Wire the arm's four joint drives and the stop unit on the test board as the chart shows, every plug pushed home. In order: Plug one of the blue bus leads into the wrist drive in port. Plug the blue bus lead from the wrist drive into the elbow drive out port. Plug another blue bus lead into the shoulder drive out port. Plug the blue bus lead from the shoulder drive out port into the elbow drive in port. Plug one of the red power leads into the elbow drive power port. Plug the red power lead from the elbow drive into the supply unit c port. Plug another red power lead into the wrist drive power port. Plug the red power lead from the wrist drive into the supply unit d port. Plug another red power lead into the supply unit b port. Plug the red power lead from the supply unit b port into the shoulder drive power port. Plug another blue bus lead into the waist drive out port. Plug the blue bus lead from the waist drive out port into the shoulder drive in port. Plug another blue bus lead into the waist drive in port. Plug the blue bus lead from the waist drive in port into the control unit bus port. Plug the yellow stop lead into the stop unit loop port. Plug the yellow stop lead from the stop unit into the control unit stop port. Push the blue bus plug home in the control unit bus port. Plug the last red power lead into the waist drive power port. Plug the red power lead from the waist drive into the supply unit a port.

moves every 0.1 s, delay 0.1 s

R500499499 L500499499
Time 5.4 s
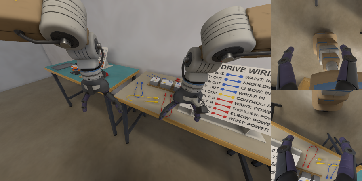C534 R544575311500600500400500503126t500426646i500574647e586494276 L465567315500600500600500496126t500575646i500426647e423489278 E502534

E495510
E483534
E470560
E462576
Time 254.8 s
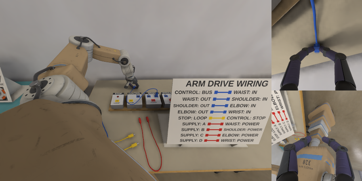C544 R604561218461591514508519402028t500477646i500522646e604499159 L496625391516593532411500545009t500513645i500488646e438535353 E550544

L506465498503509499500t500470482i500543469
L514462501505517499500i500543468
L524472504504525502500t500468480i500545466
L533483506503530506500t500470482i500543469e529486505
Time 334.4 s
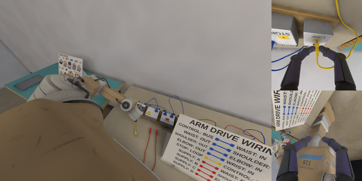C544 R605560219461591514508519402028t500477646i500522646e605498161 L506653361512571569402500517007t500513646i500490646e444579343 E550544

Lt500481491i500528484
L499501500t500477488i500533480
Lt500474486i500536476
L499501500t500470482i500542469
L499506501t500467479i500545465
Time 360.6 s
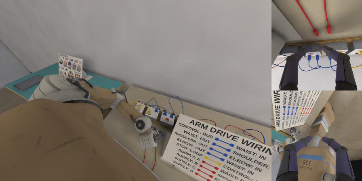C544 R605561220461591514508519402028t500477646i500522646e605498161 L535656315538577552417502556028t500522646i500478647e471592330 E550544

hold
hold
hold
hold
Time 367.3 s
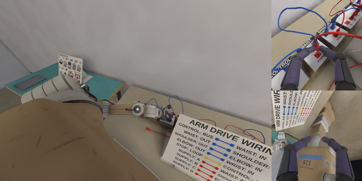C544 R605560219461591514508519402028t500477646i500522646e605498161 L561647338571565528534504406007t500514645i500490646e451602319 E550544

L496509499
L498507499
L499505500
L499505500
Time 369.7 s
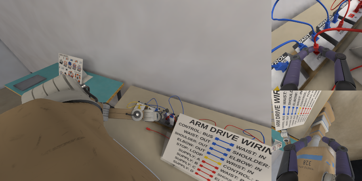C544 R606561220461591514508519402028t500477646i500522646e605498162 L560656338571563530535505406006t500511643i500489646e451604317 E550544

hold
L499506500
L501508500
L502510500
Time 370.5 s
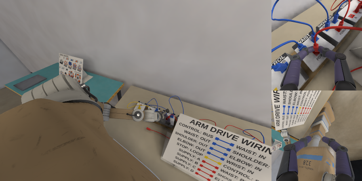C544 R606561220462591515508519402028t500477646i500522646e606498163 L561656338572563530535505406006t500510643i500488646e453604317 E550544

L498512497
hold
L497512498
L495512498
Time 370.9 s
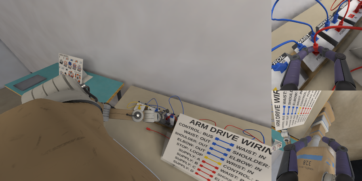C544 R606561220461591515508519402028t500477646i500522646e606498162 L561656338572563530535505406006t500509643i500488646e453604317 E550544

L495512499
L498510501
L500507502
L499505501
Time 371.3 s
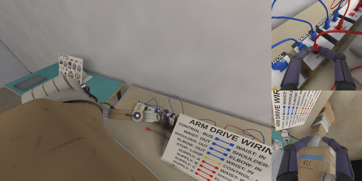C544 R606561220461591515508519402028t500477646i500522646e605498162 L560657338572563530534505406006t500510643i500488646e452604317 E550544

L498502500
hold
hold
L498502500
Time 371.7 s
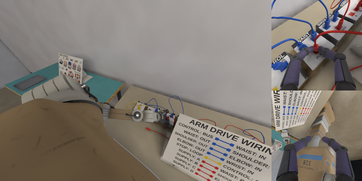C544 R606561220461591514508519402028t500477646i500522646e605498162 L560657337571564530534505406006t500510643i500488646e452604316 E550544

hold
hold
L498500500
L498498500
hold
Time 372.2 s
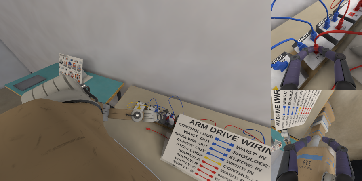C544 R605561220461591515508519402028t500477646i500522646e605498162 L559657337571564530534505406006t500510644i500488646e451604316 E550544

Lt500477487i500537476
L498500500t500492496i500514494
L498501500t500501500i500499500
Lt500503500i500497500
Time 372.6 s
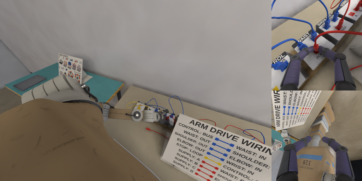C544 R605561219461591514508519402028t500477646i500522646e605498161 L559657337571564529534505406007t500511644i500488646e451604316 E550544

Lt500504500i500495500
L497498499t500507501i500493500
L493493497t500509502
L486485494t500505502i500497500
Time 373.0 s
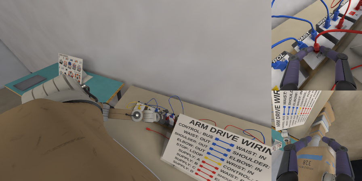C544 R605561220461591514508519402028t500477646i500522646e605498161 L559657337571564529534505406016t500516644i500483646e451604316 E550544

L481479492
L477476491
L478478491e480492507
L487486495
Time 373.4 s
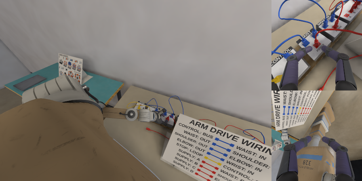C544 R605560219461591514508519402028t500477646i500522646e605498161 L551649334571564529534505406025t500521646i500480646e442602317 E550544

hold
hold
L499499499
hold
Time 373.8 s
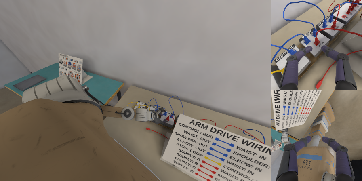C544 R605560220461591514508519402028t500477646i500522646e605498161 L548646333571564529534505406025t500521646i500480646e439601318 E550544

L497498499t500502500i500498500
L490494495501501498500
L481490490502503495500
L479488486504505489500
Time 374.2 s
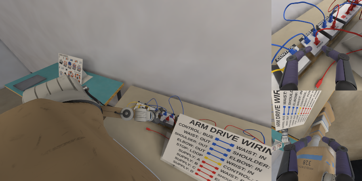C544 R605560220461591514508519402028t500477646i500522646e605498161 L547645332571564529534505406026t500522646i500479646e437600318 E550544

L480487483506506484500
L482489480506509482500
L486492479503513482500
L492496480495520485500
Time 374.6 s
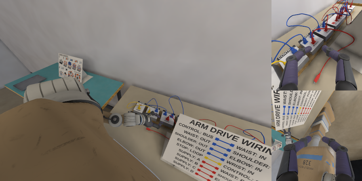C544 R605560220461591515508519402028t500477646i500522646e605498161 L539640325585546525526506403028t500523646i500478647e424596315 E550544

L497500483487526490500
L499502487481529495500
L499503490478528499500
L499504493478527503500
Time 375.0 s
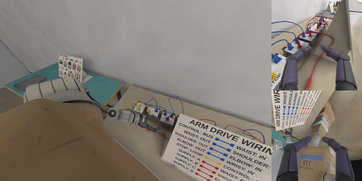C544 R605561220461591514508519402028t500477646i500522646e605498162 L538639317594533494497492400028t500523646i500478647e422589325 E550544

L499503495482527506500
L499502496491528510500
L499501498503528514500
L496502499515527517500
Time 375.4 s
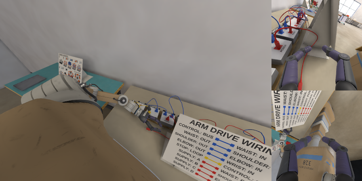C544 R605560220462591514508519402028t500477646i500522646e605498161 L537641312578531446457464417029t500523646i500478647e437585336 E550544

L492503500525525518500
L487504502531521517500e531472521
L484507505533516516500
L484512509531506518500
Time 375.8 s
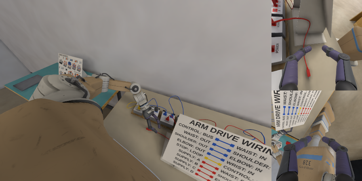C544 R605561219461591514508519402028t500477646i500522646e605498161 L533644312545565440437475426029t500523646i500478647e451575346 E550544

L485517513529498519500
L486520517526493517500
L488521519523492515500
L491521515517494511500
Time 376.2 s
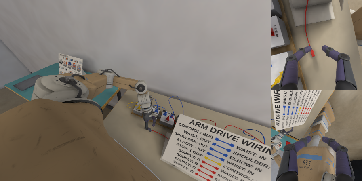C544 R605561219461591514508519402028t500477646i500522646e605498161 L526653319524593472441491420029t500523646i500478647e458572348 E550544

L495519510512496507500
L497511504
L498503501
hold
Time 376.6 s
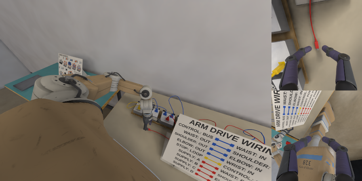C544 R605561219461591514508519402028t500477646i500522646e605498161 L523661324514599491447499415029t500523646i500478647e464575346 E550544

hold
L500507500t500499500
L500514500500501500500
L499517499500501499500
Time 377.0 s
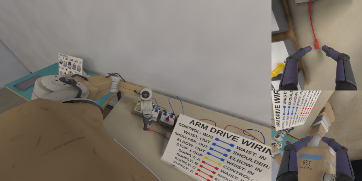C544 R605561219461591514508519402028t500477646i500522646e605498161 L523663324514599491447500415028t500522646i500478647e465576345 E550544

L499516499500501499500
L499513500
L499510500501501499500
L499506499t500492498i500511497
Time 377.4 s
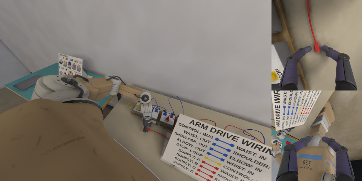C544 R605561219461591514508519402028t500477646i500522646e605498161 L523670324514599491446500416028t500522646i500478647e465579343 E550544

L499504499t500495500i500505500
Lt500496500
L499500500t500498501i500502501
Lt500497501i500504501
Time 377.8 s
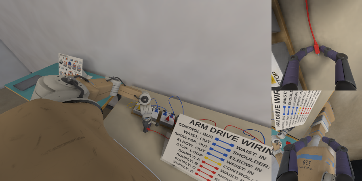C544 R605561219461591515508519402028t500477646i500522646e605498161 L523672324515599491445501416017t500516645i500483646e465580343 E550544

hold
L500501500t500495500i500505500
Lt500494500i500506500
Li500506500
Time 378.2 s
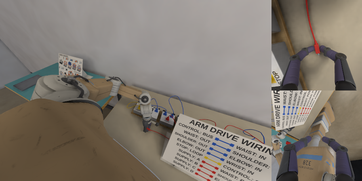C544 R605561220461591515508519402028t500477646i500522646e605498161 L523671324514599491445500416013t500516647i500486647e465580343 E550544

Lt500492496i500511495
Lt500479489i500529483
Lt500468479i500543467
Lt500466478i500544465
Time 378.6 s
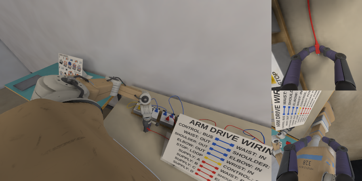C544 R605561220461591514508519402028t500477646i500522646e605498161 L523672324514599491445500416007t500514646i500490646e465580343 E550544

hold
Lt500467480
Lt500468480
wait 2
L496491500500502500500
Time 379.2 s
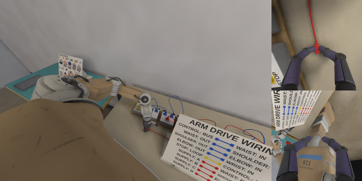C544 R605561220461591514508519402028t500477646i500522646e605498161 L523672324515599491445501416006t500512645i500490646e465580343 E550544

L492482499500506500500
L486481496500514500500t500472485i500539473e494487509
L482485493500522500500t500474486i500537475e494487509
L480489494500529500500t500471483i500541470
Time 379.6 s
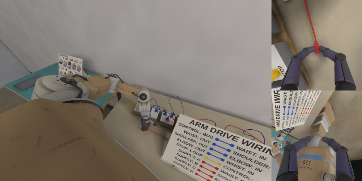C544 R605560219461591514508519402028t500477646i500522646e605498161 L519666323513599490433501426006t500513645i500490646e463577345 E550544

L480493497499535501500t500468480i500544466
L482497502499540501500
L485500507500543501500
L488502509500540501500i500544465
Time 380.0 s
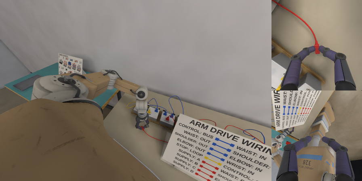C544 R605560219461591514508519402028t500477646i500522646e605498161 L511664323505599484404500471006t500512645i500490646e461572348 E550544

L492504511500536500500
L498507517500530500500
L503510521501524500500
L504510518501515500500
